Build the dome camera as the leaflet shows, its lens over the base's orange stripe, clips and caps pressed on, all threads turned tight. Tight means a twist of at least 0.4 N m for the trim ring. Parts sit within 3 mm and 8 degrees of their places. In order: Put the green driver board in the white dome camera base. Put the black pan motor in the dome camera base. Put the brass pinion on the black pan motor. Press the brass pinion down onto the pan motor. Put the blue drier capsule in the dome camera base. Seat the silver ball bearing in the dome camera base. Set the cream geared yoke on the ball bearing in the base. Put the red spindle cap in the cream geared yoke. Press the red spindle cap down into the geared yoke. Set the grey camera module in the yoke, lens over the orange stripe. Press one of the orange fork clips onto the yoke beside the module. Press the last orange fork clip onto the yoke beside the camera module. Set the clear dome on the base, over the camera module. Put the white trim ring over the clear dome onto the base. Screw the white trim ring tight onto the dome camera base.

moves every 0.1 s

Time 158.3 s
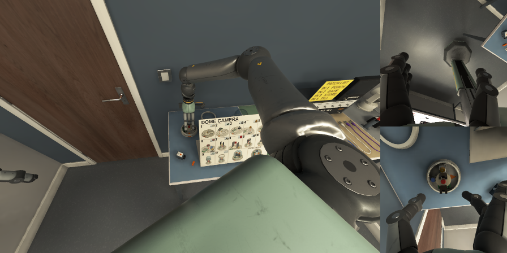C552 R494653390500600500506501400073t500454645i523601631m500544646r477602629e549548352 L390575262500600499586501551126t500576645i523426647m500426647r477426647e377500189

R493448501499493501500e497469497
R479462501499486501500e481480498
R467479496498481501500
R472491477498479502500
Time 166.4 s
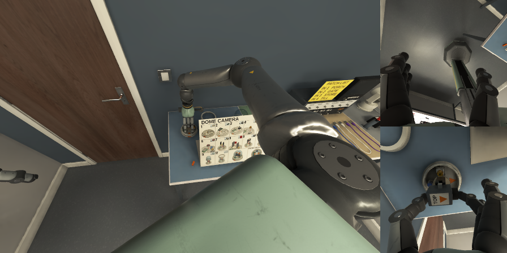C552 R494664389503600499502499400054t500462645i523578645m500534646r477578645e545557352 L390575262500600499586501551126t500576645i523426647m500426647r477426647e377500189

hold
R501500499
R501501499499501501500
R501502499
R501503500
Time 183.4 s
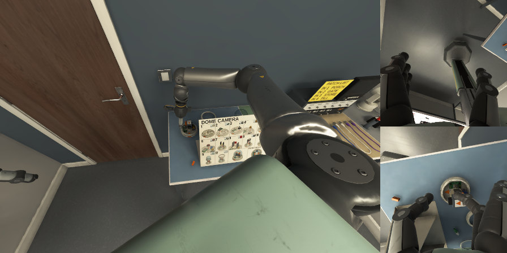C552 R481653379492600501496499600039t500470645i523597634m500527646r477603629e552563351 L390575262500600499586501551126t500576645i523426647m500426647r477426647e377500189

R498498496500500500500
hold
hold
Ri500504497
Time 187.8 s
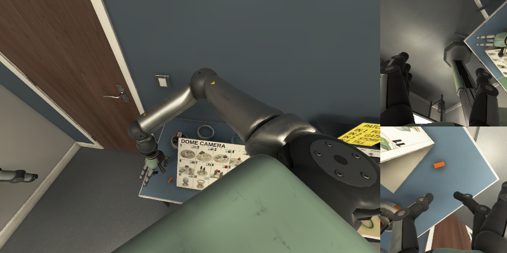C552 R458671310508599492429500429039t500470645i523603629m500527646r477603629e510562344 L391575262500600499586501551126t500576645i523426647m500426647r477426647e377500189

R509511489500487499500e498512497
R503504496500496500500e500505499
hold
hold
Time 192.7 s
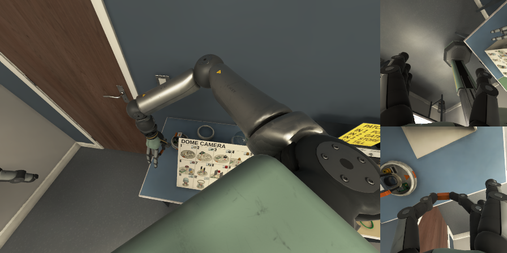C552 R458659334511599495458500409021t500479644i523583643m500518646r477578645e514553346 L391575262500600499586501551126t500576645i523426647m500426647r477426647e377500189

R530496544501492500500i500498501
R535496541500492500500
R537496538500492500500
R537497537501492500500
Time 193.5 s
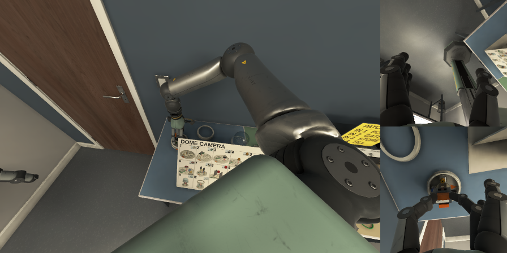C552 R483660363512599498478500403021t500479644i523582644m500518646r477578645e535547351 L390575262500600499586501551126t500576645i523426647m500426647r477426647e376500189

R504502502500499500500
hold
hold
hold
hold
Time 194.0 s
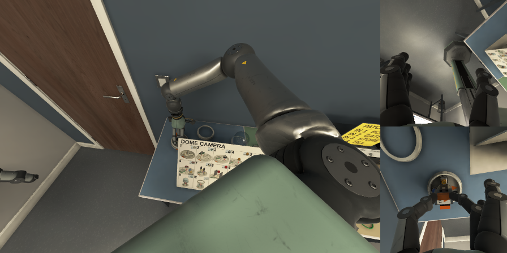C552 R484660364512599498478500402021t500479644i523582644m500518646r477578645e536547351 L390575262500600499586501551126t500576645i523426647m500426647r477426647e377500189

hold
R500500499
hold
hold
hold
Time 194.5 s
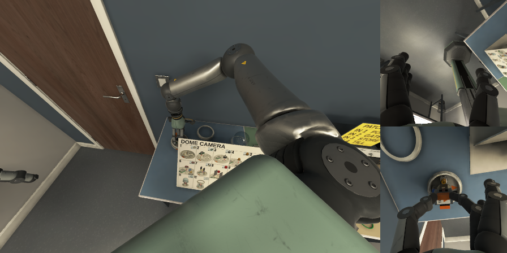C552 R484660364512599498478500402021t500479644i523582644m500518646r477578645e535547351 L390575262500600499586501551126t500576645i523426647m500426647r477426647e377500189

R503506499500499500500
R505513498500497501500
R504510498
hold
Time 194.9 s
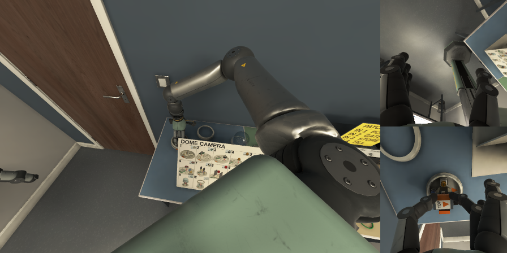C552 R485664364511599498481500402021t500479644i523582644m500518646r477578645e536549351 L390575262500600499586501551126t500576645i523426647m500426647r477426647e377500189

hold
hold
R501501500500500499500
R500503500500500496500
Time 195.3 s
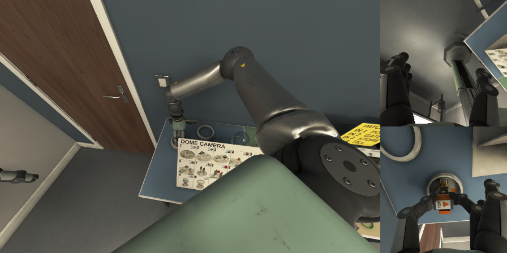C552 R485664364511599498481500402021t500479644i523582644m500518646r477578645e536549351 L390575262500600499586501551126t500576645i523426647m500426647r477426647e376500189

R499504500499499494500
R499505500499499495500
R499505500
R500504499
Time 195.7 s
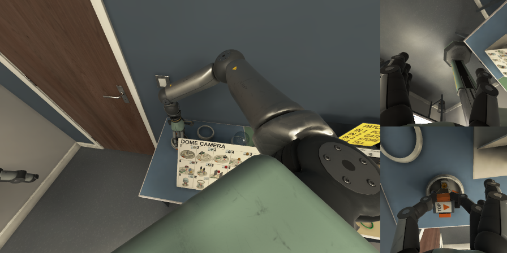C552 R484666364518598497482500402021t500479644i523582644m500518646r477578645e530551351 L390575262500600499586501551126t500576645i523426647m500426647r477426647e377500189

R501497499
R501496499
hold
hold
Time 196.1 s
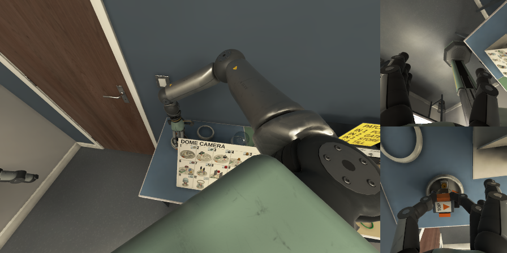C552 R484666364518598497482501402021t500479645i523582644m500518646r477578645e530551351 L390575262500600499586501551126t500576645i523426647m500426647r477426647e377500189

hold
hold
R497484496500505499500
R492470490499511496500
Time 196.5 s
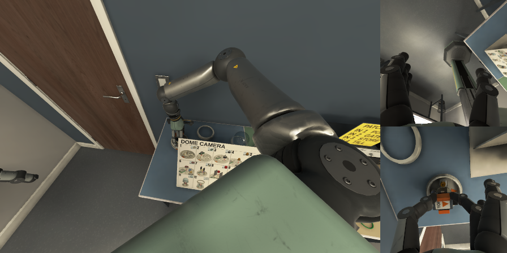C552 R483661363519598496477501403021t500479645i523582644m500518646r477578645e529550350 L390575262500600499586501551126t500576645i523426647m500426647r477426647e376500189

R482473478496522491500
R472484466492534487500e448502486
R466491460490539487500e443501480
R465494460489540488500e451506479
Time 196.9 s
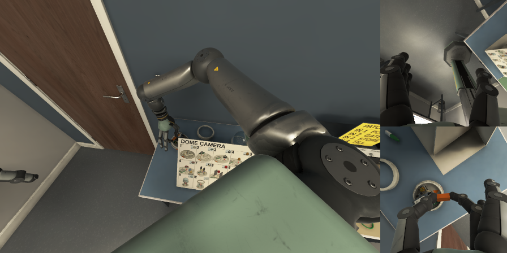C552 R471655348528592472433498426021t500479645i523582644m500518646r477578645e512548345 L390575262500600499586501551126t500576645i523426647m500426647r477426647e377500189

R468498461487540490500e466515484 Le500499502
R470502461485540492500e482521491
R473505460483540495500e505530502
R473507460483540498500e527538511
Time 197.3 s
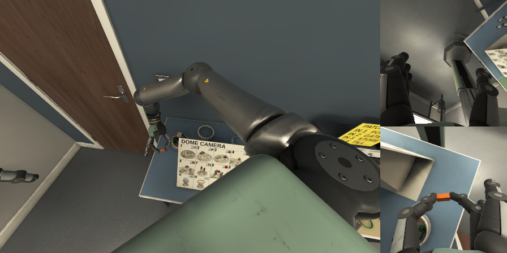C552 R457655330511578439402497478021t500479645i523582644m500518646r477578645e506557342 L391575262500600499586501551126t500576645i523426647m500426647r477426647e377500189

R475516460483540500500e545551514
R476523462483540502500e557562509
R481533470484538505500e562566499
R488542479487534506500e556565488
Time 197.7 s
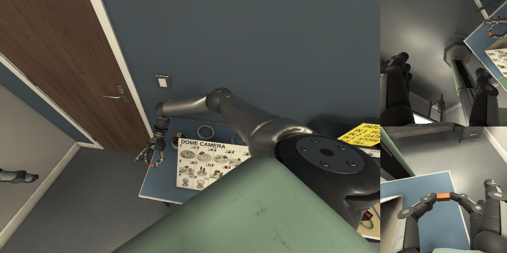C552 R445667315470560426406496535021t500479645i523582644m500518646r477578645e527581345 L390575262500600499586501551126t500576645i523426647m500426647r477426647e377500189

R495545489492522504500e529550483
R500542497
R500533499
R500523500
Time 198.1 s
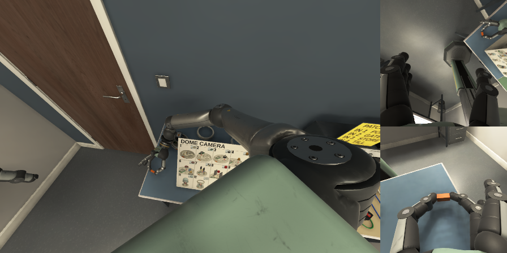C552 R443683313459556428412496547021t500479645i523582644m500518646r477578645e531596339 L390575262500600499586501551126t500576645i523426647m500426647r477426647e377500189

R501510500t500513495i500499500m500483494
hold
hold
Ri500497501m500482493
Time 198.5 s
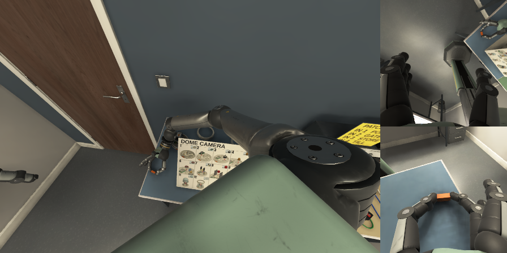C552 R444684314459556428412496547021t500480644i523581644m500518646r477578645e530597338 L390575262500600499586501551126t500576645i523426647m500426647r477426647e377500189

R501500500
R501501500
R501502499
R501503499
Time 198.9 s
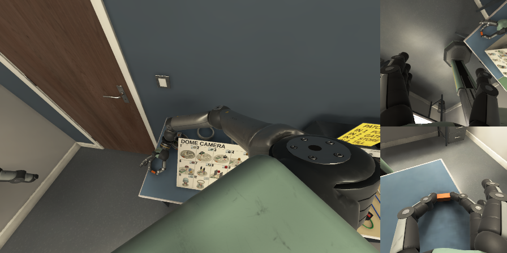C552 R444685314459556428412496547021t500480644i523579645m500518646r477578645e530597338 L390575262500600499586501551126t500576645i523426647m500426647r477426647e377500189

R501503499
R501503499
R501499499
hold
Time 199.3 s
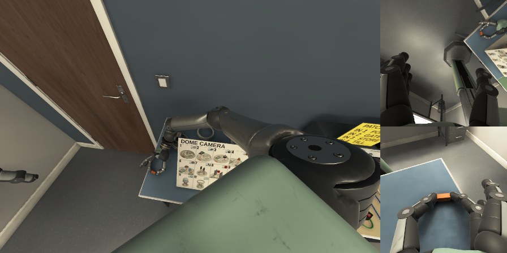C552 R443686314459556428412496547021t500480644i523579645m500518646r477578645e529598338 L390575262500600499586501551126t500576645i523426647m500426647r477426647e377500189

R501499500
hold
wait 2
Rt500511496i500499501
Rt500505498i500499500m500491497
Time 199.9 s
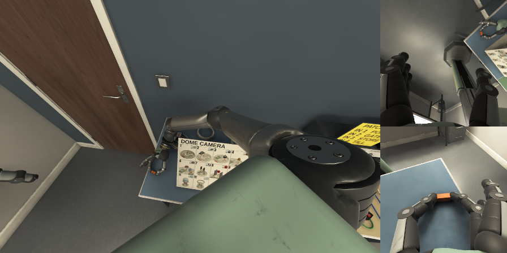C552 R444686314459556428412496547021t500480644i523578645m500518646r477578645e529598338 L390575262500600499586501551126t500576645i523426647m500426647r477426647e377500189

Rt500499500i500500499m500500501
Ri500501500m500501500
Ri500501500
Rt500499500m500500499
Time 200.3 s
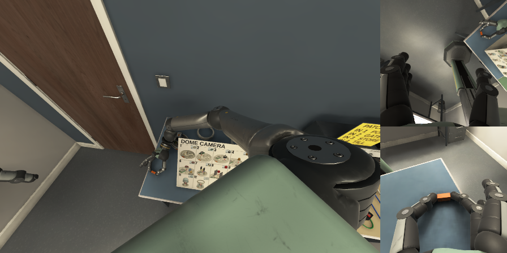C552 R444686314459556428412496547024t500479644i523579645m500521647r477578645e529598338 L390575262500600499586501551126t500576645i523426647m500426647r477426647e377500189

Rt500498500m500501499
Rt500494500i500503498m500506500r500503499
Rt500491500i500513493m500508500r500512494
Rt500493500i500516491m500506500r500514492
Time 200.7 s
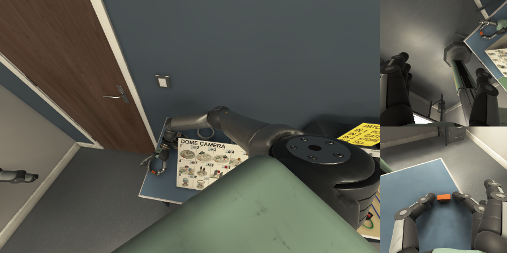C552 R444686314459556428412496547032t500474644i523582643m500525647r477582643e529598338 L390575262500600499586501551126t500576645i523426647m500426647r477426647e377500189

Rt500495501i500516490r500514492
Rt500496501i500511492r500513491
Ri500508493r500511492
Ri500506495
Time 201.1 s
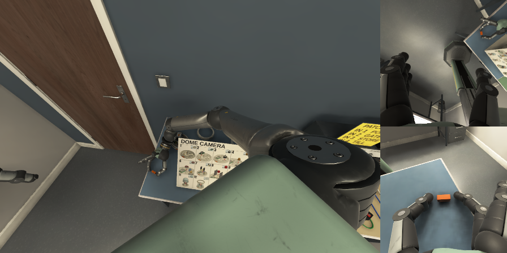C552 R444686314459556428412496547040t500470645i523599633m500528646r477598633e529598338 L390575262500600499586501551126t500576645i523426647m500426647r477426647e377500189

hold
Rr500503497
hold
hold
R502489499r500503497
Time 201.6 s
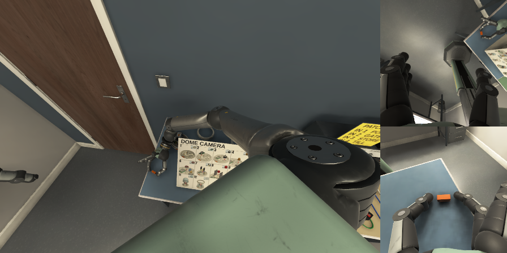C552 R444686314459556428412496547040t500470645i523603629m500528646r477600631e529598338 L390575262500600499586501551126t500576645i523426647m500426647r477426647e377500189

R501472499
R500462500502495500500t500501500
R499462499504487499500t500502500
R497469498506476498500
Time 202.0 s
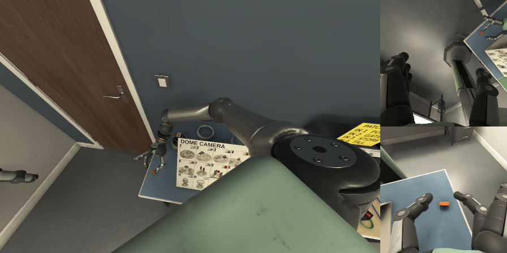C552 R443670313470560426406495534040t500469645i523603629m500528646r477601631e530590342 L390575262500600499586501551126t500576645i523426647m500426647r477426647e376500189

R496481497509466497500
R494487498512460498500
R494487498514457500500e410455460
R494485497515457503500e425459456
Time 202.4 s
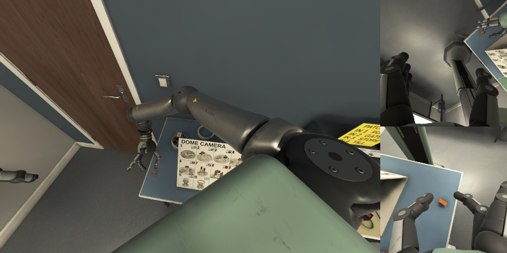C552 R443666312514573433403495475040t500470645i523602629m500528646r477601631e497572333 L391575262500600499586501551126t500576645i523426647m500426647r477426647e378500189

R497485496514456504500e442464454
R498488494512456506500e457467460
R498490494511457508500e471472470
R498492493510457510500e482475480
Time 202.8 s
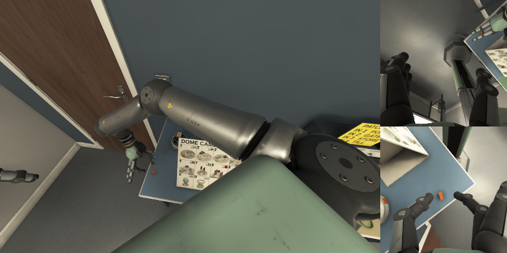C552 R442661311539586467439496420040t500470645i523602629m500528646r477601631e477557319 L391575262500600499586501551126t500576645i523426647m500426647r477426647e377500190

R498494490508457511500e491479489
R498496489506457512500e497485496
R498498489504457512500e503489504 Le499500501
R499501490501458513500e509495510
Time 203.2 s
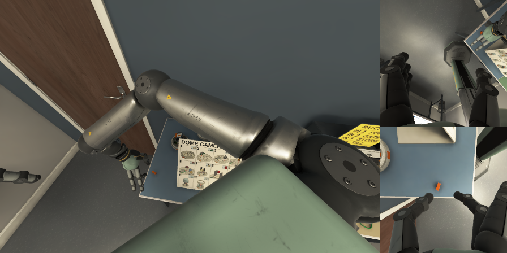C552 R440661308533594498502498400040t500470645i523602629m500528646r477601631e476549318 L391576262500600499586501551126t500576645i523426647m500426647r477426647e377499190

R500504491499458513500e513498516
R499504494497458513500e515497518
R500507495495458512500e516495518
R501508497493457511500
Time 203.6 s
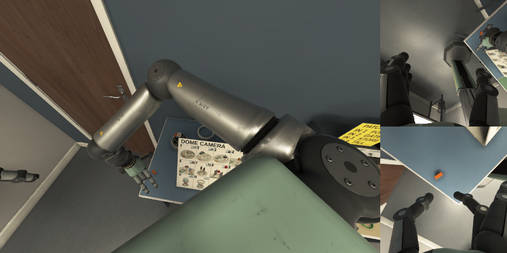C552 R439663305514599507555498417040t500470645i523602629m500528646r477601631e483547325 L391575262500600499586501551126t500576645i523426647m500426647r477426647e377500190

R501508498491457510500
R501513498492466508500
R502523500495481504500
R502523500498493501500e501520503
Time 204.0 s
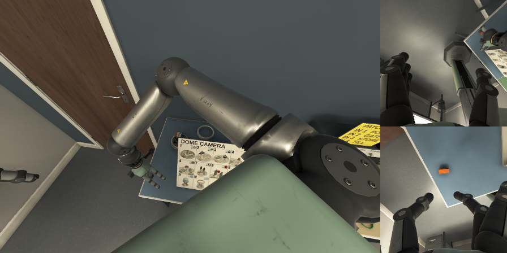C552 R439670305501600500588499453040t500470645i523602629m500528646r477601631e488548330 L390575262500600499586501551126t500576645i523426647m500426647r477426647e377500189

R501511499e501514503
Re501506501
hold
hold
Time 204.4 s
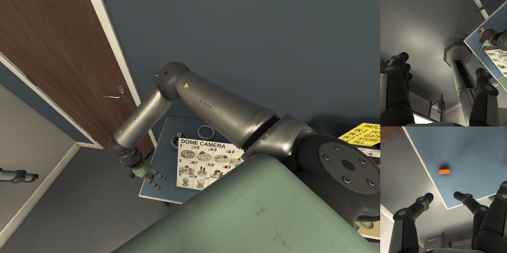C552 R439673304501600500589499454040t500470645i523602629m500528646r477601631e488551331 L391575262500600499586501551126t500576645i523426647m500426647r477426647e377500189

hold
R508505510500500501500
R514512519
R516519520e516517512
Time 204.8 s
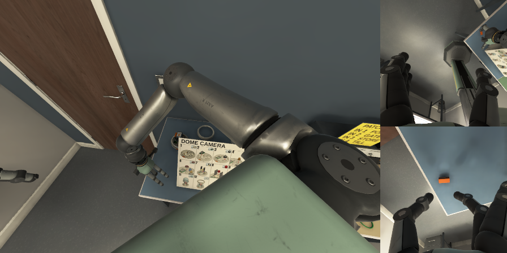C552 R442677310500600500589500454040t500470645i523602629m500528646r477601631e491553333 L391575262500600499586501551126t500576645i523426647m500426647r477426647e377500190

R514522516e516529511
R509521509e513530507
R504515502e509524503
R501507499e503514500
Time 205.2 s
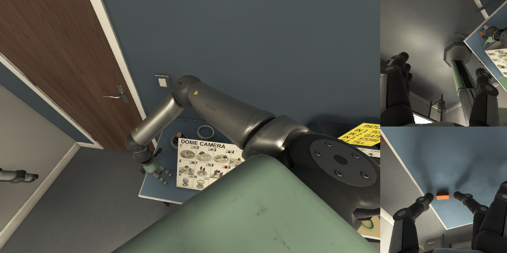C552 R445684313500600499589500454040t500470645i523602629m500528646r477601631e497564336 L390575262500600499586501551126t500576645i523426647m500426647r477426647e377500189

R501502499
hold
R502499500500501500500
hold
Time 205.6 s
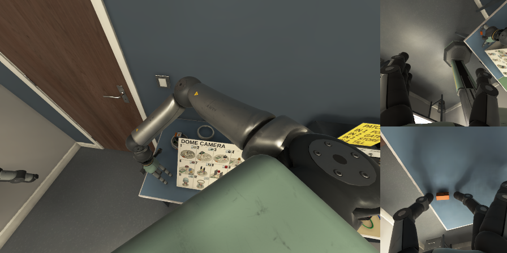C552 R445685313500600500588500453040t500470645i523602629m500528646r477601631e497565336 L391575262500600499586501551126t500576645i523426647m500426647r477426647e377500189

hold
R500500500500499500500t500502500m500499500r500502498
R499500500500498500500t500506500m500495500
hold
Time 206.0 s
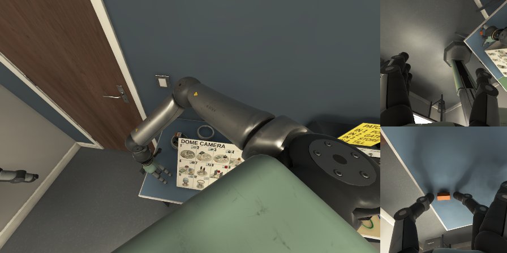C552 R444685313500600500589500455035t500473645i523602629m500526646r477600631e497565336 L390575262500600499586501551126t500576645i523426647m500426647r477426647e377500189

Rt500506500
Rt500506500m500496500
Rt500506500m500496500
Rt500505500m500496500
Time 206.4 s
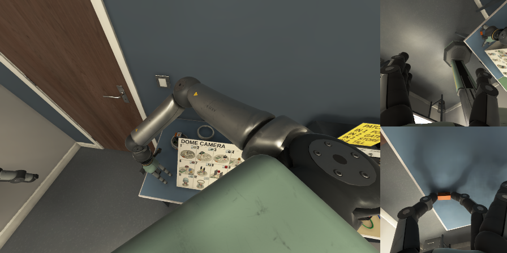C552 R444685313500600500589500455025t500479645i523602629m500521646r477600632e497565336 L391575262500600499586501551126t500576645i523426647m500426647r477426647e377500189

Rt500506500m500495500
Rt500504498m500494498r500502498
Rt500508496i500497503m500486495r500499501
Rt500512495i500493506m500480492r500496504
Rt500512495i500492506r500493505
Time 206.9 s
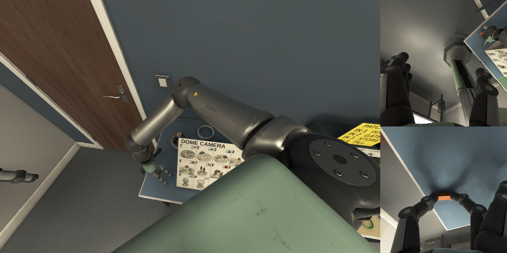C552 R444685313500600500589500455021t500481645i523600631m500520646r477598633e497565336 L391575262500600499586501551126t500576645i523426647m500426647r477426647e377500189

Rt500512496i500493506r500493505
Ri500494505m500481493r500493505
Ri500493504r500493504
R501496499r500493504
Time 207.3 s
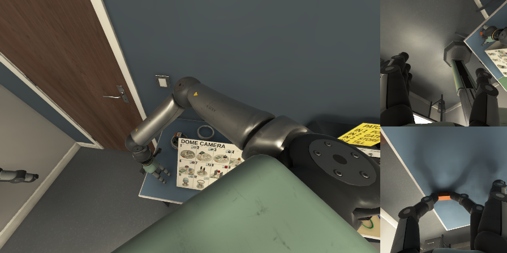C552 R444685313500600500589500455021t500481645i523592638m500520646r477590639e497565336 L391575262500600499586501551126t500576645i523426647m500426647r477426647e377500189

R501481499i500497502r500494504
R501464500500501500500r500493504
R501451501500505500500
R502446502500510500500r500498501
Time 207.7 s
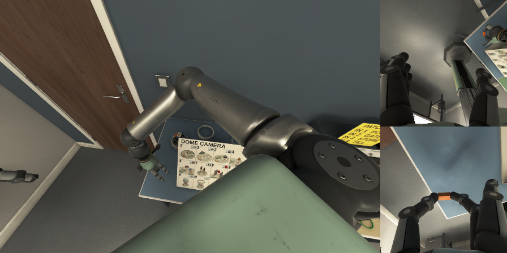C552 R444672313500600500588500452021t500481645i523586642m500520646r477582644e500556339 L391575262500600499586501551126t500576645i523426647m500426647r477426647e377500189

R504445506500515500500r500499500
R507448513500519500500e517469508
R512454524500521500500
R516462533500520499500r500497501
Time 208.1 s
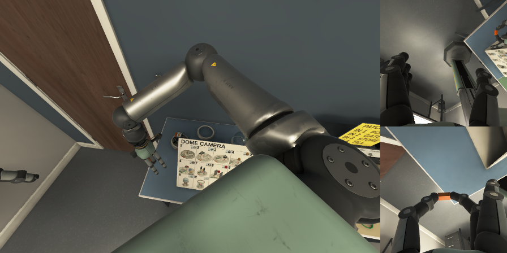C552 R447650320500600500572501430021t500481645i523586642m500520646r477581644e508543343 L391575262500600499586501551126t500576645i523426647m500426647r477426647e377500190

R520472541500520499500
R522482546500521500500
R524490549500521500500
R524495550500521499500
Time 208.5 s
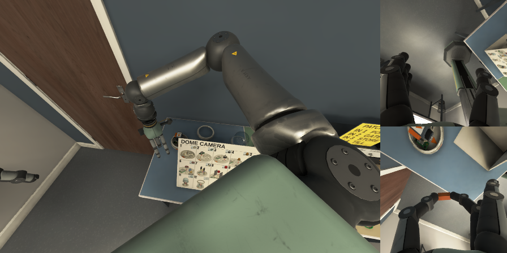C552 R456641339500600500547500412021t500481645i523587642m500520646r477578645e523539348 L390575262500600499586501551126t500576645i523426647m500426647r477426647e377500189

R526498550501520499500
R527500549501520500500e523502505
R530500546501521500500e523501504
R534499541501521499500e522501503
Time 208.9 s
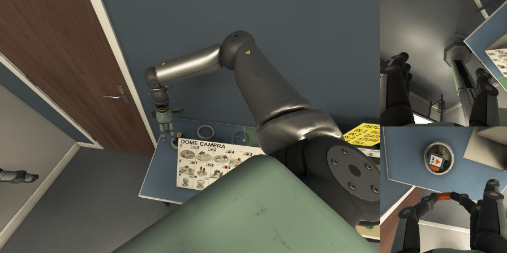C552 R467640361501600500517500401021t500481645i523587642m500520646r477578645e534539350 L390575262500600499586501551126t500576645i523426647m500426647r477426647e377500189

R541502523501520500500
R545508503500520500500
R535524493500517500500
R522540491500512500500
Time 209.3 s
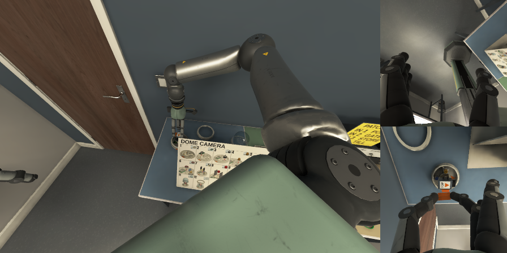C552 R483645366501600500487500401021t500481645i523587642m500520646r477578645e548543351 L390575262500600499586501551126t500576645i523426647m500426647r477426647e376500189

R510544493500507499500
R502536498
R500520499
R500505499
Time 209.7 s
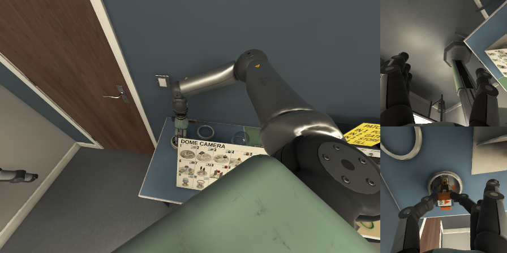C552 R486660364502600499481500402021t500481645i523587642m500520646r477578645e548552352 L390575262500600499586501551126t500576645i523426647m500426647r477426647e377500189

hold
hold
R502506499500500503500
R501513499500501506500e509505500
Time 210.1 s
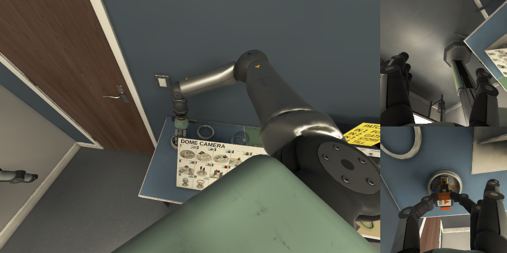C552 R486661365500600500481500402021t500481645i523587642m500520646r477578645e548553352 L390575262500600499586501551126t500576645i523426647m500426647r477426647e377500189

R502510499e507505499
Re501502500
R501499499
hold
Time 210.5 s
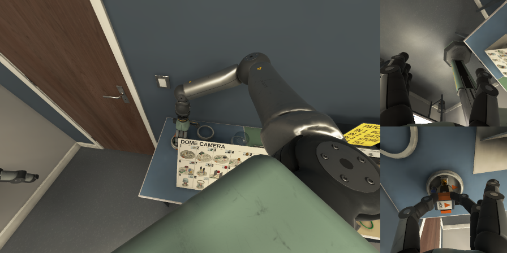C552 R486665364497600500480499402021t500481645i523587641m500520646r477578645e550554352 L390575262500600499586501551126t500576645i523426647m500426647r477426647e376500189

hold
hold
R500500500500500501500
R497500500
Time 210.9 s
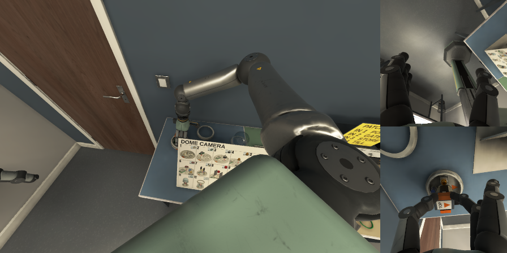C552 R485665364496600500480499402021t500481645i523587641m500520646r477578645e551554352 L390575262500600499586501551126t500576645i523426647m500426647r477426647e376500189

R497501500501499501500
R498503500
R500504500
R501505500
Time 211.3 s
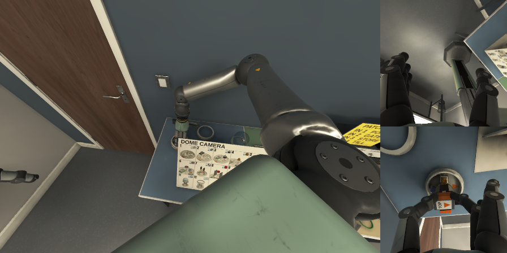C552 R484666365496600500481499402021t500481645i523587641m500520646r477578645e550555352 L390575262500600499586501551126t500576645i523426647m500426647r477426647e377500189

R501504499
R501498499
hold
R500500500
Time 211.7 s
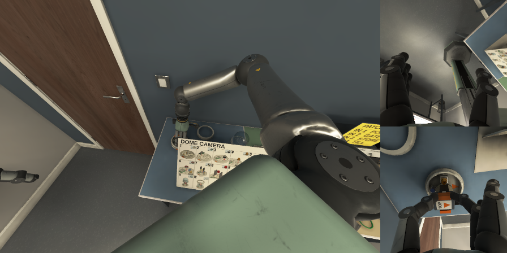C552 R484666365495600500481499402021t500481645i523587641m500520646r477578645e550555352 L390575262500600499586501551126t500576645i523426647m500426647r477426647e376500189

hold
hold
hold
R501502500t500515494m500476490r500501500
